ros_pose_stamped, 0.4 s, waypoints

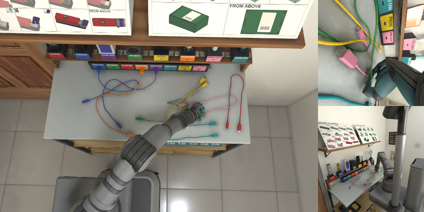R 476 -405 6, -15 -55 -82, 97 -25 -1, 5, tips 14 26 91, 15 51 92, 5 37 57. Base. Camera 166 -216 1145, 29 1 -96, 3 -100 0
pose: {position: {x: 0.4763, y: -0.4052, z: 0.0065}, orientation: {x: 0.754, y: 0.584, z: -0.240, w: 0.182}}
gripper: {position: 0.0054}
thumb: {thumb_x: 0.0142, thumb_y: 0.0261, thumb_z: 0.0907}
index: {index_x: 0.0152, index_y: 0.0512, index_z: 0.0918}
middle: {middle_x: 0.0055, middle_y: 0.0370, middle_z: 0.0569}
base: {forward: 0.0000, left: 0.0000, turn_left: 0.000}

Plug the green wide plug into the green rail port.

pose: {position: {x: 0.4783, y: -0.4051, z: 0.0256}, orientation: {x: 0.725, y: 0.619, z: -0.230, w: 0.193}}
gripper: {position: 0.0000}
thumb: {thumb_x: 0.0171, thumb_y: 0.0453, thumb_z: 0.0794}
index: {index_x: 0.0194, index_y: 0.0314, index_z: 0.0785}
middle: {middle_x: 0.0055, middle_y: 0.0371, middle_z: 0.0543}
base: {forward: 0.0000, left: -0.0001, turn_left: 0.000}
